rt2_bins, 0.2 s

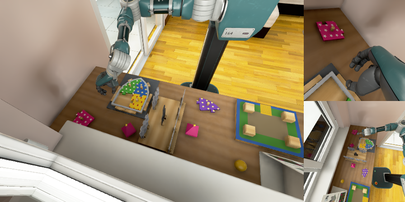R 393 -607 81, -1 -1 -100, 15 -99 0, 29, tips 15 25 124, 24 68 126, 6 68 125, -10 41 62, -22 40 57. Base. Camera 802 -299 669, -53 -11 -84, -12 99 -5

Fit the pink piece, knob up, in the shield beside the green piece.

0 154 103 127 129 127 158 180 128 129 128 128 128 128 128 128 128 128 128 129 128 128 128 128 128 128
